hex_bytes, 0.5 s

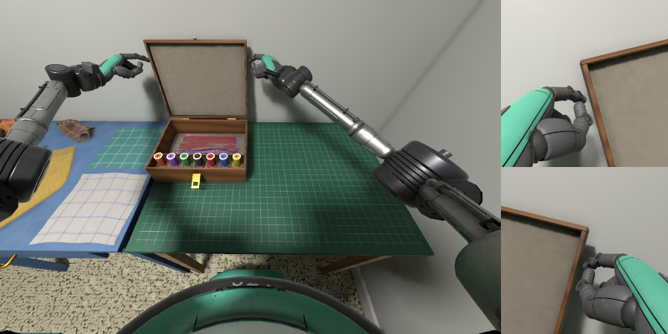R 13 285 632, -51 70 50, 1 -58 81, 0, tips 33 78 94, 29 110 121, 5 40 64, -10 38 59, -22 38 55. L -389 285 637, 52 70 49, -1 58 -81, 0, tips 32 -78 94, 29 -110 121, 5 -40 64, -10 -38 59, -22 -38 55. Base. Head 0 48. Camera 546, 0 79 61, 100 0 0

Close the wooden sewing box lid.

8287FE81180C8117EBFFF8008008008008008008008008008008008008008008008167FE818800800800FFF800800800800800800800800800800800800800800800800800800800800
